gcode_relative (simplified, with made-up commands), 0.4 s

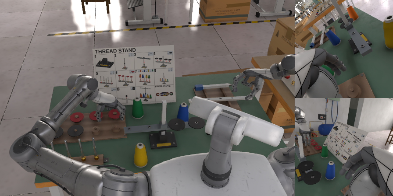R 562 -294 243, -16 46 -87, 82 56 14, 44, tips 14 21 134, 26 81 135, 7 81 136, -11 43 71. L 632 266 100, -2 0 -100, -12 99 0, 83, tips 11 -1 134, 26 -101 135, 7 -100 135, -11 -44 71. Base. Camera -358 210 1028, 76 -9 -64, -12 -99 -1

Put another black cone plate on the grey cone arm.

T1 G91 G1 X0.0 Y0.4 Z0.1 A0.0 B0.0 C0.0 S44.7
T2 G91 G1 X6.3 Y103.9 Z-5.3 A-0.1 B-0.7 C16.8 S83.3
